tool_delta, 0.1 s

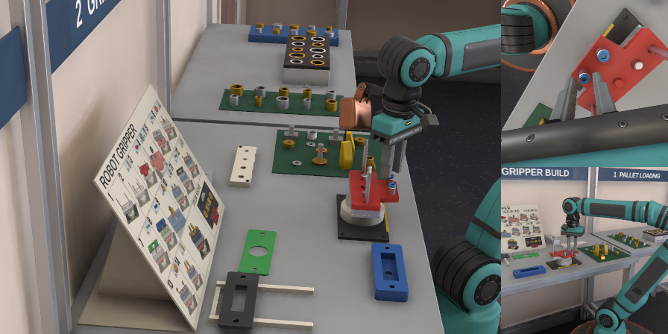R 304 693 1448, -1 100 1, -71 0 -71, 23. Camera 798, 1 43 90, 100 -3 0

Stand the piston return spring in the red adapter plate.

R483492450500500500500
